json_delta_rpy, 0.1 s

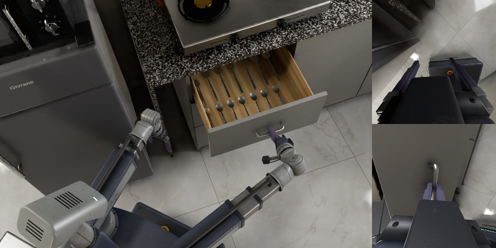R 678 -254 112, 61 61 -51, -35 -36 -86, 10. L 480 170 -6, 0 0 -100, 0 -100 0, 80. Camera -94 -434 1635, 38 29 -88, 46 -88 -9

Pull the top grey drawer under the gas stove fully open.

{"right": {"position": {"x": -16.3, "y": -15.4, "z": 0.0}, "grip": 0.00}}
